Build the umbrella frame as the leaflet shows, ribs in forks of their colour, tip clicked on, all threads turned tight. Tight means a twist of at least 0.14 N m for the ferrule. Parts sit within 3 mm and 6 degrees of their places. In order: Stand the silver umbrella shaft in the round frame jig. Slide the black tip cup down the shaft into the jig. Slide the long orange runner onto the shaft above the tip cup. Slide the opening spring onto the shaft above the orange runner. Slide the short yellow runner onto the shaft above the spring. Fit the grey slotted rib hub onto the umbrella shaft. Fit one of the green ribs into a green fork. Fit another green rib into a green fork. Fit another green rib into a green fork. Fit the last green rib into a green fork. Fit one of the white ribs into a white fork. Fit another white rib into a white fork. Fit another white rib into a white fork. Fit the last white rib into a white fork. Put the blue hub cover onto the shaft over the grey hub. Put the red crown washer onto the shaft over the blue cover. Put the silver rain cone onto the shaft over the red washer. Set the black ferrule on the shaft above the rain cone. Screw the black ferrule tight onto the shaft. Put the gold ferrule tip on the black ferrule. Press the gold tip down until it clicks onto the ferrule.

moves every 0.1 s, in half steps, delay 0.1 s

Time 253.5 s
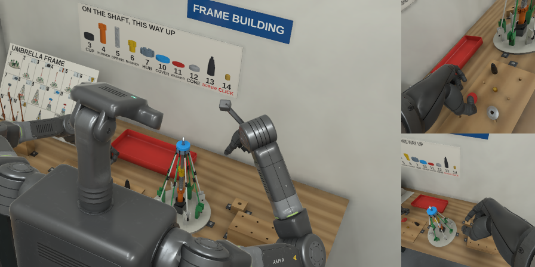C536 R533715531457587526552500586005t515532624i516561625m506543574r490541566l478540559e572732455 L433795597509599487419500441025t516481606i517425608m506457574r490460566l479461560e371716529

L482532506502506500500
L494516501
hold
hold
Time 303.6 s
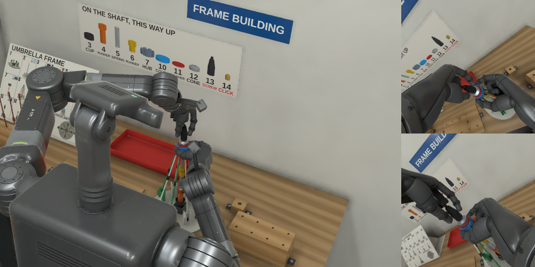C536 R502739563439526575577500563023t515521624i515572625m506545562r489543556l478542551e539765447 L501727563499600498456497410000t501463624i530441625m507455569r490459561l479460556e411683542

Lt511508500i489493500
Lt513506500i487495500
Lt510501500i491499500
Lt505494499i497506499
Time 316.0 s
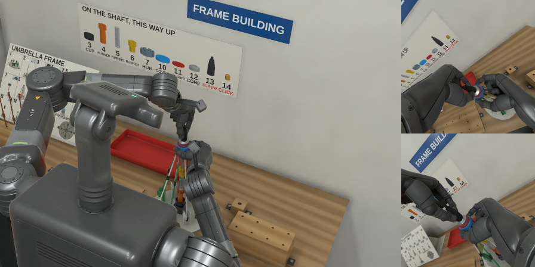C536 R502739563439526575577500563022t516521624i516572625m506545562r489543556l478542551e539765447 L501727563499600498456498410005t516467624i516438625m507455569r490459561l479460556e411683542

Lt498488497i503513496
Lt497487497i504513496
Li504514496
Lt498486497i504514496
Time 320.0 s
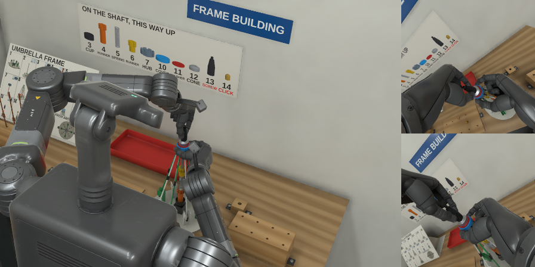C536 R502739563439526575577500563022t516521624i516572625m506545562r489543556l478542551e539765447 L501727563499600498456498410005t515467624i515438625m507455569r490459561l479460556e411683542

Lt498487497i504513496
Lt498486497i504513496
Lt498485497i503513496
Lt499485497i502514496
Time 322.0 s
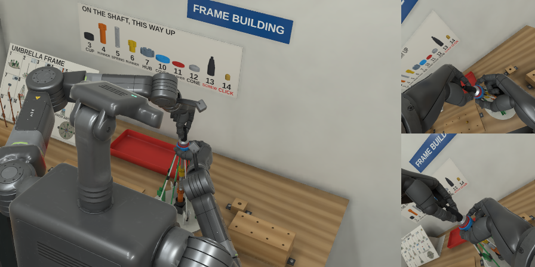C536 R502739563439526575577500563022t516521624i516572625m506545562r489543556l478542551e539765447 L501727563499600498456498410005t514466624i516438625m507455569r490459561l479460556e411683542

Lt497487497
Lt498486497i504514496
Lt499485497i503514496
Li502515496
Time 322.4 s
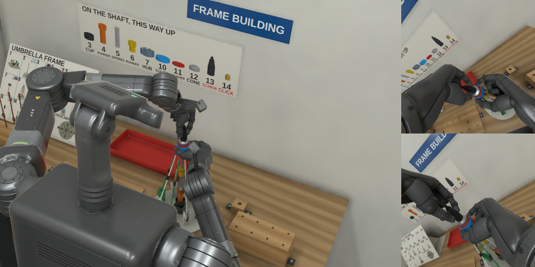C536 R502739563439526575577500563022t516521624i516572625m506545562r489543556l478542551e539765447 L501727563499600498456498410003t509465625i522439626m507455569r490459561l479460556e411683542

Lt502486498
Lt497498500i502503499
Lt496501500i503500499
Lt496502500i504498500
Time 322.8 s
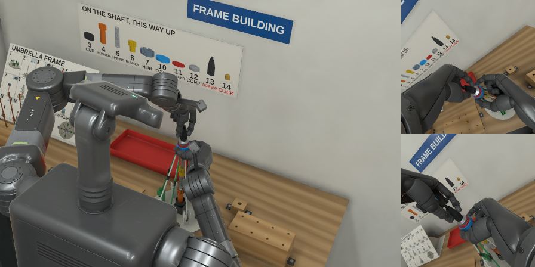C536 R502739563439526575577500563022t516521624i516572625m506545562r489543556l478542551e539765447 L501727563499600498456498410000t503462625i527442625m507455569r490459561l479460556e411683542

Lt499504500i501497500
Lt505507500i496494500
L501498496t511508500i489493500
Lt513506500i487495500
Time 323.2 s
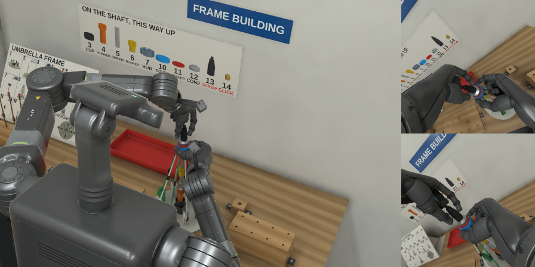C536 R502739563439526575577500563022t516521624i516572625m506545562r489543556l478542551e539765447 L501727563499600498456498410006t504467625i526437625m507455569r490459561l479460556e411683542

Lt510501499i491500499
Lt505494499i497506499
Lt502488498i501512498
Ri501488498 Lt501486497i502514497
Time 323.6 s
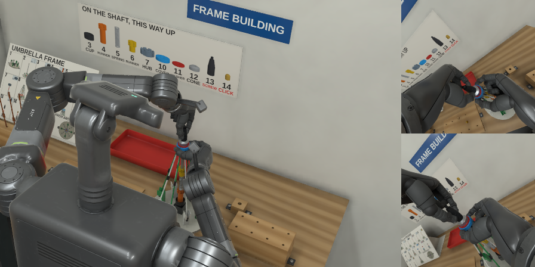C536 R502739563439526575577500563022t516521624i516572625m506545562r489543556l478542551e539765447 L501728563499600498456498410009t516469624i516436625m507455569r490459561l479460556e411683542

Lt498488497
hold
Lt497488497i503513496
Lt497487497i504513496
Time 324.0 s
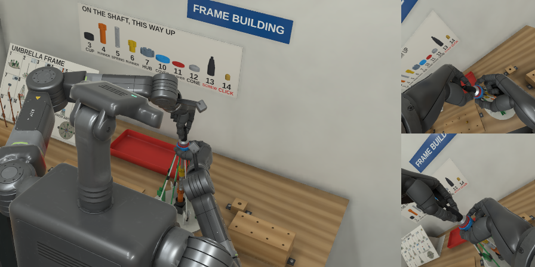C536 R502739563439526575577500563022t516521624i515572626m506545562r489543556l478542551e539765446 L501727563499600498456498410005t514466624i516438625m507455569r490459561l479460556e411683542

Lt497486497i504514496
Lt498486497i503514496
Lt500486497i502515496
Lt502486497
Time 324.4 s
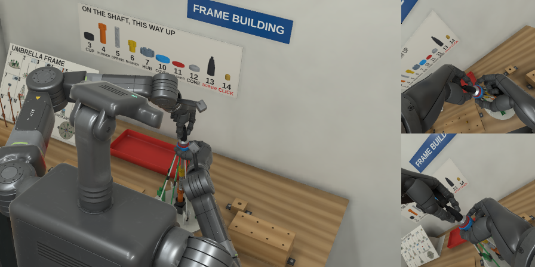C536 R502739563439526575577500563022t516522624i515572626m506545562r489543556l478542551e539765447 L501727563499600498456498410002t508464625i523440626m507455569r490459561l479460556e411683542

Li499514496
Lt496499500i503501499
Lt494502500i504499499
Lt496503500i503497500
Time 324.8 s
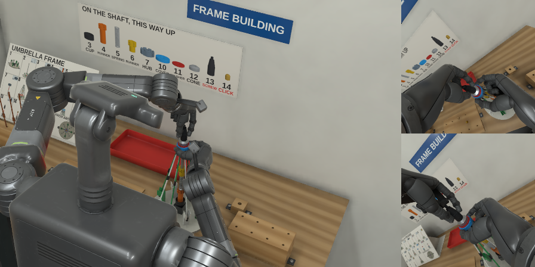C536 R502739563439526575577500563022t516522624i515572626m506545562r489543556l478542551e539765447 L501727563499600498456498410000t503462624i527442625m507455569r490459561l479460556e411683542

Lt502505500i498495500
Lt509507500i492493500
Lt513507500i488494500
Lt511504500i489497500
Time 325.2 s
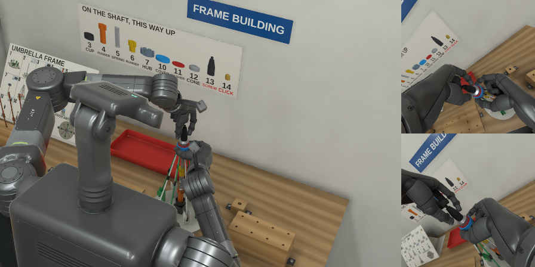C536 R502739563439526575577500563022t516522624i515572626m506545562r489543556l478542551e539765447 L501728563499600498456498410008t507468625i524436625m507455569r490459561l479460556e411683542

Lt507497499i494504499
Lt503490498i499510498
Lt502486497i502514497
Lt498488497i502513497
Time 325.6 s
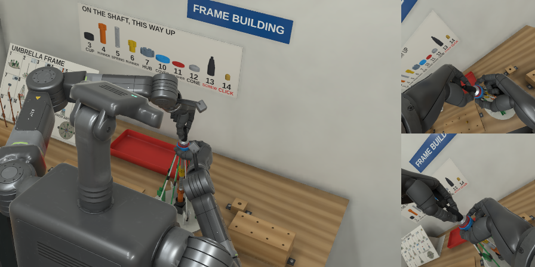C536 R502739563439526575577500563022t516522624i515572626m506545562r489543556l478542551e539765447 L501728563499600498456498410006t516467624i515437625m507455569r490459561l479460556e411683542

hold
Lt497489497i503513496
Lt498488497i504513496
Lt498487497i504514496
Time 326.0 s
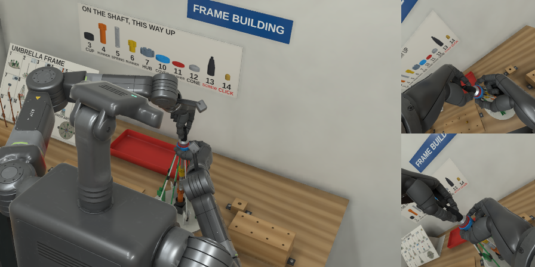C536 R502739563439526575577500563022t516522624i515572626m506545562r489543556l478542551e539765446 L501727563499600498456498410005t513466624i517438625m507455569r490459561l479460556e411683542

Lt498486497i503514496
Lt499486497i502514496
Lt500485498i501515496
hold
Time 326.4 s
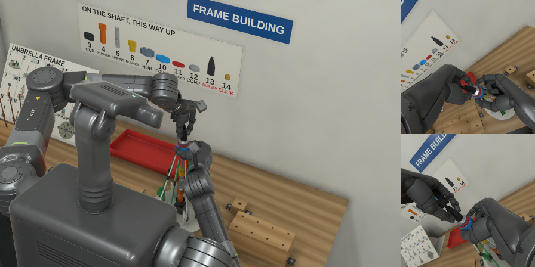C536 R502739563439526575577500563022t516522624i515572626m506545562r489543556l478542551e539765446 L501727563499600498456498410001t507464624i523440626m507455569r490459561l479460556e411683542

Lt497498500i503503500
Lt496501499i505500499
Lt496502500i504499499
Lt499504500i500496499
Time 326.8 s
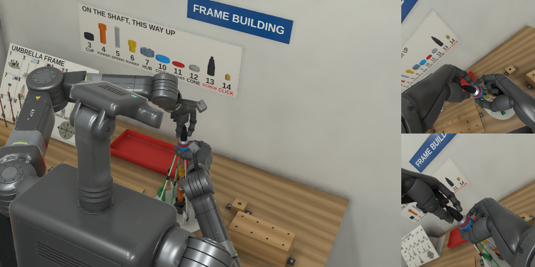C536 R502739563439526575577500563022t516522624i515572626m506545562r489543556l478542551e539765447 L501727563499600498456498410000t502462624i528442625m507455569r490459561l479460556e411683542

Lt506507500i494493500
Lt512508500i489493500
Rt500513497i501486497 Lt513506499i488495500
Lt509500499i492501499
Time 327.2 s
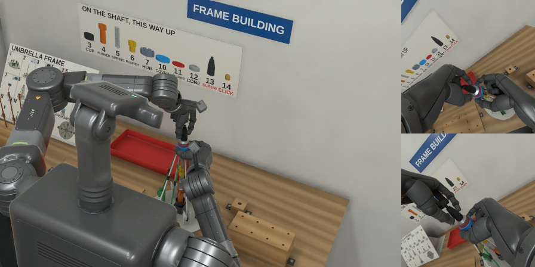C536 R502739563439526575577500563022t516522624i515572626m506545562r489543556l478542551e539765447 L501728563499600498456498410010t510470625i521434625m507455569r490459561l479460556e411683542

Lt504493499i497508499
Lt502487498i501513498
Lt498487497i502514497
hold
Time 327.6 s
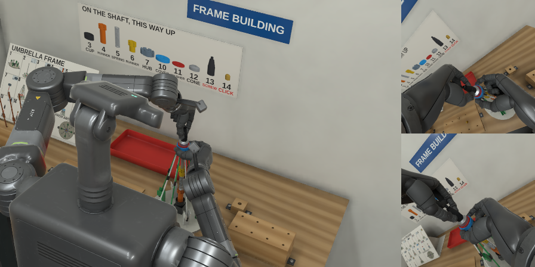C536 R502739563439526575577500563022t515522624i515572625m506545562r489543556l478542551e539765447 L501727563499600498456498410006t516467624i515437625m507455569r490459561l479460556e411683542

Li503513496
Lt498488497i504513496
Lt498487497i504513496
Lt498486497i504514496
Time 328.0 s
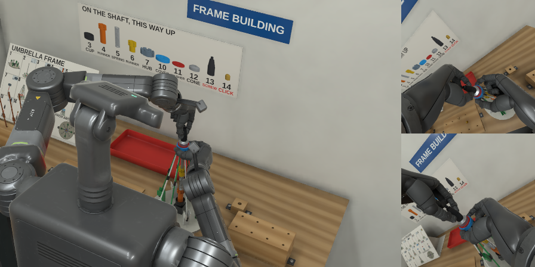C536 R502739563439526575577500563022t515521624i515572625m506545562r489543556l478542551e539765447 L501727563499600498456498410005t512466624i518438625m507455569r490459561l479460556e411683542

Lt499486497i503514496
Lt501485497i502514496
Lt502486498i500514496
Lt497498500i502503500
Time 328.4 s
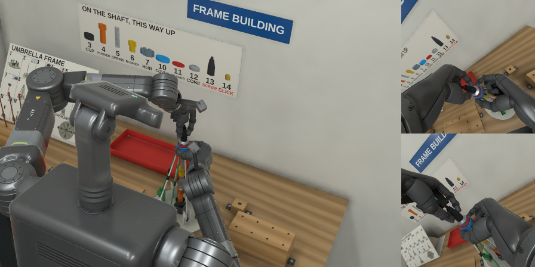C536 R502739563439526575577500563022t515521624i515572625m506545562r489543556l478542551e539765447 L501727563499600498456498410000t507463624i524441625m507455569r490459561l479460556e411683542

Lt496500500i503501500
Lt495503500i504499499
Lt498503500i502498499
Lt504506500i497494500
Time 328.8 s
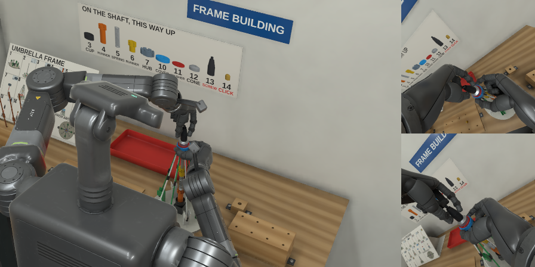C536 R502739563439526575577500563022t515522624i515572625m506545562r489543556l478542551e539765447 L501728563499600498456497410000t501463624i529442625m507455569r490459561l479460556e411683542

L498498498t510507500i491493500
Lt513507500i487494500
L500498498t510503500i490498500
Lt506496499i495505499
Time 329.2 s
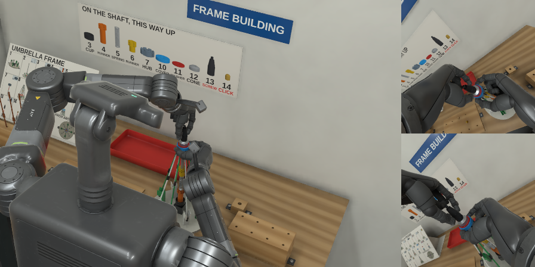C536 R502739563439526575577500563022t515522624i515572625m506545562r489543556l478542551e539765447 L501728563499600498456498410011t512470625i518434625m507455569r490459561l479460556e411683542

Lt503489498i500512498
Lt502486497i502514497
Lt498488497i502513497
hold
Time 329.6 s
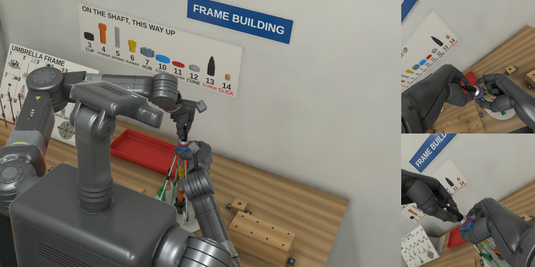C536 R502739563439526575577500563022t515521624i515572625m506545562r489543556l478542551e539765446 L501728563499600498456498410006t516467624i516438625m507455569r490459561l479460556e411683542

Lt497488497i503513496
Lt498487497i504513496
Lt497486497i504514496
Lt498486497i503514496
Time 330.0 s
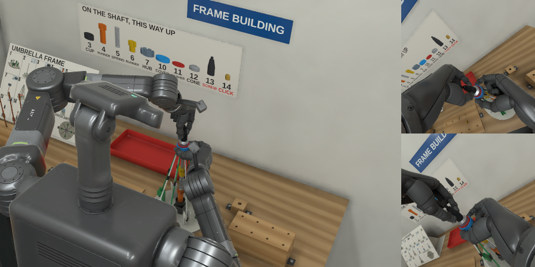C536 R502739563439526575577500563022t515521624i515572625m506545562r489543556l478542551e539765447 L501728563499600498456498410005t512466625i519438626m507455569r490459561l479460556e411683542

Lt500485497i503514496
Li501514496
Li500514496
Rt499513497 Lt497499500i502502499
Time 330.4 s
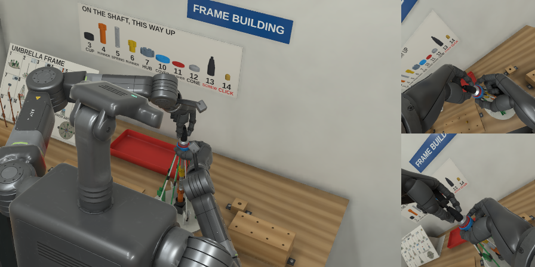C536 R502739563439526575577500563022t515521624i515572625m506545562r489543556l478542551e539765447 L501728563499600498456498410000t506462624i525441626m507455569r490459561l479460556e411683542

Lt495501500i504499499
Lt496502500
Lt500505500i499496500
Lt507507500i493493500
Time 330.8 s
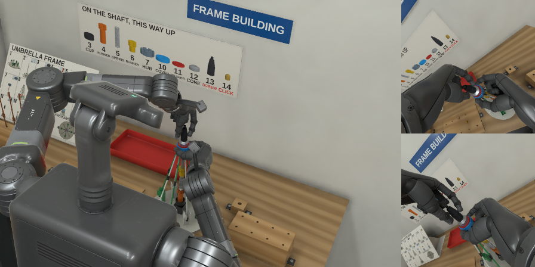C536 R502739563439526575577500563022t514522624i515572625m506545562r489543556l478542551e539765447 L501728563499600498456498410000t501463624i529441625m507455569r490459561l479460556e411683542

Lt512508500i488493500
Lt512505500i488496500
Lt508499499i493502499
Lt504491498i499509498
